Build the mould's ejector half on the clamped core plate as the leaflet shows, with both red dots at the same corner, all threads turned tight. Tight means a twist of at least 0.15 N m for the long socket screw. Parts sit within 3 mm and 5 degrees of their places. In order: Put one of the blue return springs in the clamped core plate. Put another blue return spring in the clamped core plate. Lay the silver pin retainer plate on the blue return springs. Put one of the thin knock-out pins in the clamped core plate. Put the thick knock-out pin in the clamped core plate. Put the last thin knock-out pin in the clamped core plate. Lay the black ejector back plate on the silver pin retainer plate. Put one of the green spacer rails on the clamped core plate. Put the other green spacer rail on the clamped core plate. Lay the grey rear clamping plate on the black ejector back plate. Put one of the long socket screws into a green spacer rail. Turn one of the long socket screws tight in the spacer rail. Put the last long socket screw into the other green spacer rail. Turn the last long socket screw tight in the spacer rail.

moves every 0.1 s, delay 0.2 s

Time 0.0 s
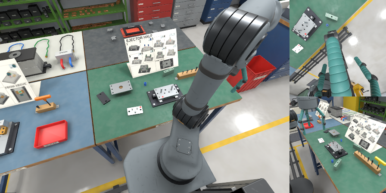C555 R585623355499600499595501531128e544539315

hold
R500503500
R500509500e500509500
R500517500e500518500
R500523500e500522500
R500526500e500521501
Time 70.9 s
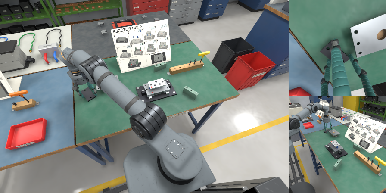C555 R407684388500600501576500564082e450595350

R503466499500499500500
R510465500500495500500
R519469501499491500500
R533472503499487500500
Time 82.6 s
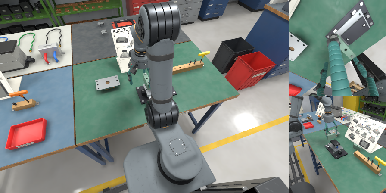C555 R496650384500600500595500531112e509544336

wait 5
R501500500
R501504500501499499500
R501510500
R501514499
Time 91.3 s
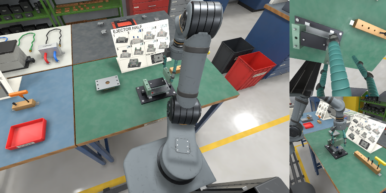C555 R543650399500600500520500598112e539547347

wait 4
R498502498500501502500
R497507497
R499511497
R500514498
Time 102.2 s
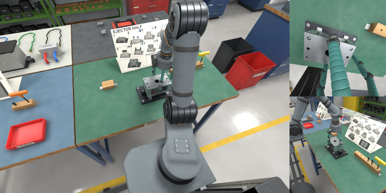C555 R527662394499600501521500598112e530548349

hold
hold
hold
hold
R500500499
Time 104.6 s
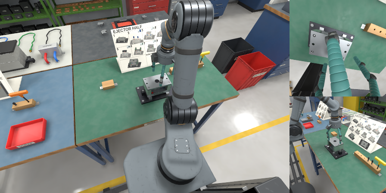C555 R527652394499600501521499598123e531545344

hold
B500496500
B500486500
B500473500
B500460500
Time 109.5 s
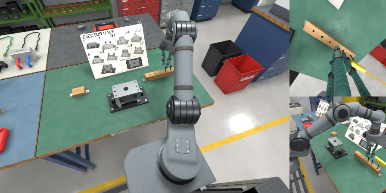C555 R538661433500600500487500599027e537573376

hold
hold
R500505499
R500511498
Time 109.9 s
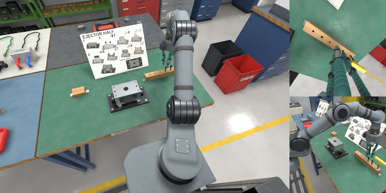C555 R538661433500600500486500599027e537572375

R500513499
R500512500
R500510500
R501507500
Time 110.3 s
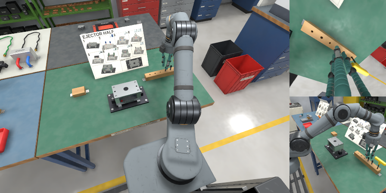C555 R538664432500600500486500599027e537573376

R500503499
hold
hold
R500500501500500500481
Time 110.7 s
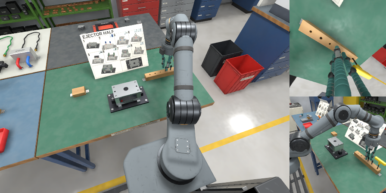C555 R538668432500600500486500599027e537574376

hold
hold
hold
hold
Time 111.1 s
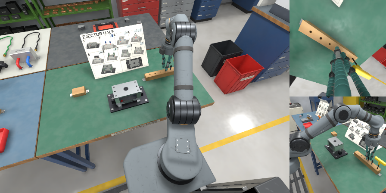C555 R538668432500600500486500599018e537574376

hold
hold
hold
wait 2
R500496500
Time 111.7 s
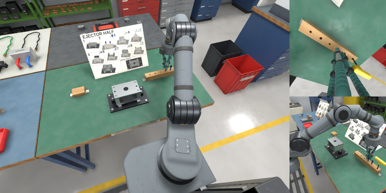C555 R538668432500600500486500599012e537574376

R500491500
R500484499
R500478499
R500473499500500500492
R499471499500499500500
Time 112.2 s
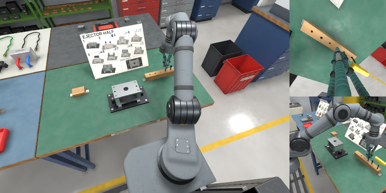C555 R538665432500600500487500599012e537572375

R496475496499496500500
R491480492499492500500
R481481483500485500500
R471480473500480500500
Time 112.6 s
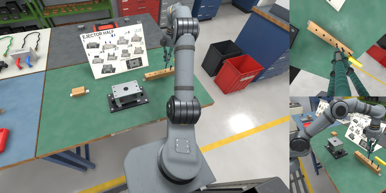C555 R537652431500600501484499599012e537569373

R464481466499477500500
R460484463499476500500
R458488463499475500500
R458490462498476499500
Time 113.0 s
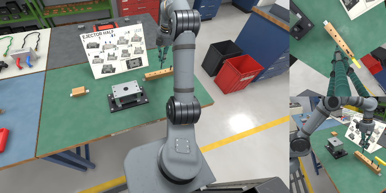C555 R526643421499600501457498590012e531558363

R458491461498476500500
R458493461499476500500
R459496462499478500500
R461498464499479500500
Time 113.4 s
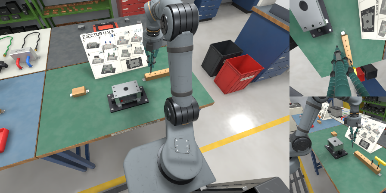C555 R508638404500600501427499568012e524549349

R468500471499483500500
R477501479499488500500
R486501488499494501500
R493501494499498501500
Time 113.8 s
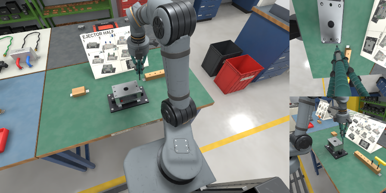C555 R492637389500600501410500543012e518545340

R498501498
R499501499
hold
hold
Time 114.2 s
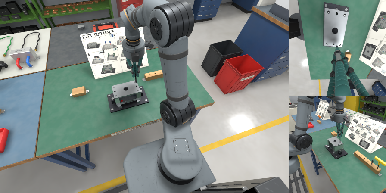C555 R487638386499600500407500537012e516544338

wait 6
R501499495
R502500491
R503501490
R502501492
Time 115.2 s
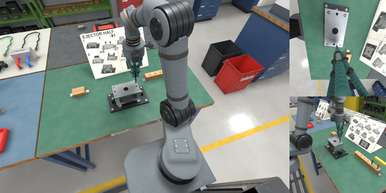C555 R488638385499600500407499538012e517544337

R501502496
R500503498
R500503500
R500502500
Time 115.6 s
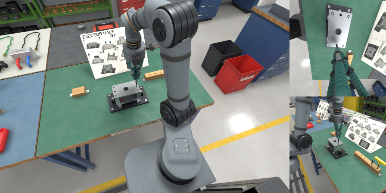C555 R488638382499600500407499538012e518543335

R500504500
R500507500501500500500
R500513500
R500518500
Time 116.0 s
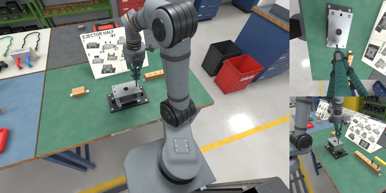C555 R488640381499600500407500538012e518543335

R500520500
R500518500
R500516500
R500514500
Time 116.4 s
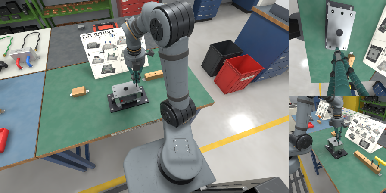C555 R488647381500600500407499538012e516544338

R500513500
R500511500
R500506500
R501501499498500499500
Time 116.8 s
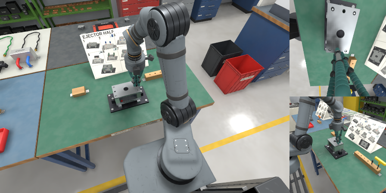C555 R488654381499600500407499538012e515546341

hold
hold
hold
R500500499499504500500
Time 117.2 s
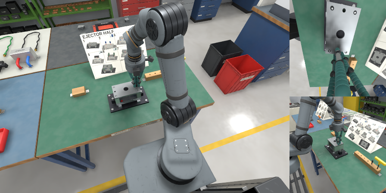C555 R488655382500600500407500538012e514546341

R500500499499522500500
R500500499500542500500
R500500499500551500500
R500500499499552500500
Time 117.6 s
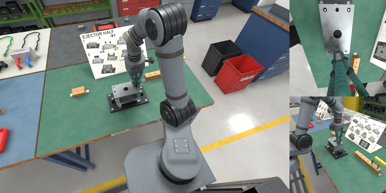C555 R488655382500600500419500558012e514546341

R500500499499553501500
R501500499500553501500
R501500499500553500500
R501500499499553500500
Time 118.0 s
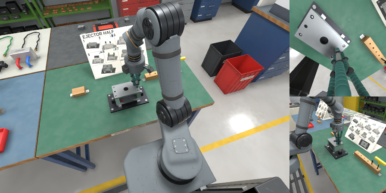C555 R488655382500600500485500599012e512546341

R501500499499553501500
R501500499500553501500
R501500499500552500500
R501500499499552500500
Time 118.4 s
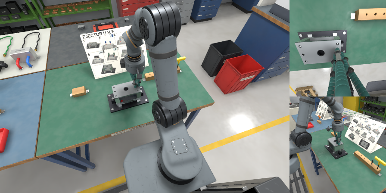C555 R488655382500600500561500579012e510545340

R501500499499553500500
R501500499500553500500
R501500499500553500500
R501500499500553500500
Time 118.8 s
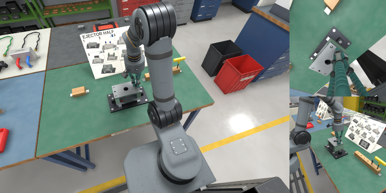C555 R488655381501600500599499511012e507545339

R501500499500553500500
R501500499500553500500
R501500499500553500500
R501500499500553500500
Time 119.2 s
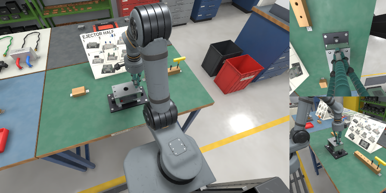C555 R488656381501600500583499444012e504545338

R501500499500553500500
R501500499500553501500
R501500499500552500500
R501500499500552500500
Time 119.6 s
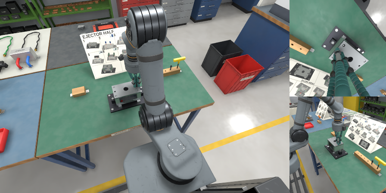C555 R488656381501600499506499400012e501546337

R501500499500553500500
R501500499499553500500
R501500499499553500500
R501500499500549500510
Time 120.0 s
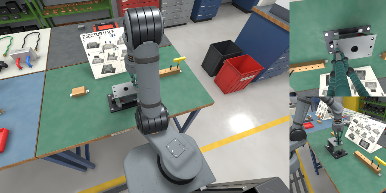C555 R488656381500600500433500426011e499546336

R501500499500530500506
R501500499500511500500
R501500501
R500500501500496500500
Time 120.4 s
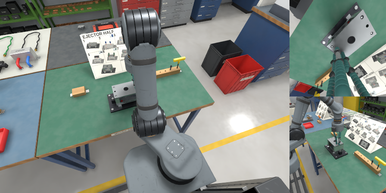C555 R488656381500600500403500474018e497547335

R500500500500476500500
R500500500500456499500
R500500501500447499500
R500500500500446500500
